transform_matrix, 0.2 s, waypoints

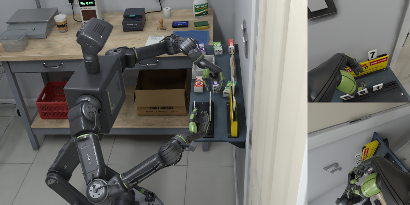R 501 -142 208, 5 84 54, 62 40 -68, 27, tips 15 26 125, 24 68 126, 7 67 126, -10 40 66, -21 39 59. L 527 105 157, 9 -41 -91, -98 -18 -1, 22, tips 15 -28 124, 24 -65 125, 7 -66 125, -10 -40 66, -21 -40 59. Base. Camera 707 -1403 1188, -24 78 -58, 97 22 -10
right matrix: 0.783 0.620 0.050 0.501 -0.366 0.395 0.842 -0.142 0.502 -0.678 0.537 0.208; gripper: 0.027; thumb: 0.015 0.026 0.125; index: 0.024 0.068 0.126; middle: 0.007 0.067 0.126; ring: -0.010 0.040 0.066; little: -0.021 0.039 0.059
left matrix: 0.162 -0.983 0.086 0.527 -0.892 -0.183 -0.412 0.105 0.421 -0.010 -0.907 0.157; gripper: 0.022; thumb: 0.015 -0.028 0.124; index: 0.024 -0.065 0.125; middle: 0.007 -0.066 0.125; ring: -0.010 -0.040 0.066; little: -0.021 -0.040 0.059
base: 0.000 0.000 0.000

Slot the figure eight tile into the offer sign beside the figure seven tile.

right matrix: 0.783 0.620 0.050 0.501 -0.367 0.396 0.842 -0.142 0.502 -0.678 0.537 0.208; thumb: 0.015 0.025 0.125; ring: -0.010 0.041 0.065
left matrix: 0.168 -0.983 0.077 0.511 -0.895 -0.185 -0.406 0.115 0.414 0.000 -0.910 0.123
